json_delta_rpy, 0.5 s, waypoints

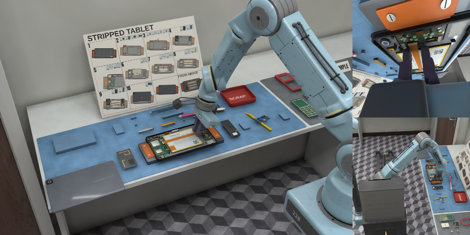R 280 -472 32, 31 0 -95, 0 100 0, 16. Base. Camera 740 480 877, -30 -74 -60, -92 39 -2

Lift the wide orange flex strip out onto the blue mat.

{"arm": {"position": {"x": 0.0, "y": 0.4, "z": 0.0}, "rotation": {"roll": 0.1, "pitch": 0.0, "yaw": -0.1}, "grip": 0.12}, "base": {"forward": -0.1, "left": 0.0, "turn_left": 0.0}}
